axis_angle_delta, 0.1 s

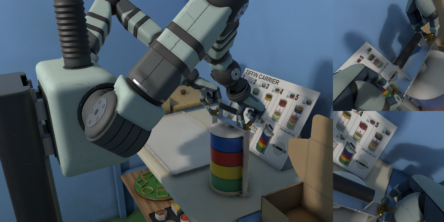R 498 -52 248, -3 24 -97, 97 -24 -9, 3, tips 4 27 103, 14 49 104, 5 38 53, -8 35 48. L 479 98 247, 3 -23 -97, -95 30 -11, 3, tips 19 -30 103, 13 -53 105, 6 -38 52, -8 -36 47. Base. Camera -81 -778 654, 38 85 -36, 90 -43 -6

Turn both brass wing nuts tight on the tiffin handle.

right position: 0.0 -0.2 -0.1; rotation: -0.04 0.25 -0.97 4.6; gripper: 0.0; thumb: 1.0 1.0 -0.2; index: 0.0 -0.6 -0.1; middle: 0.0 0.0 -0.1; ring: 0.0 0.1 -0.1
left position: 0.2 0.0 -0.1; rotation: 0.01 -0.23 -0.97 6.7; gripper: 0.0; thumb: -0.5 -0.5 -0.1; index: 0.2 1.0 -0.3; middle: 0.0 0.0 0.0; ring: 0.0 0.0 0.0
base: 0.0 0.0 0.0
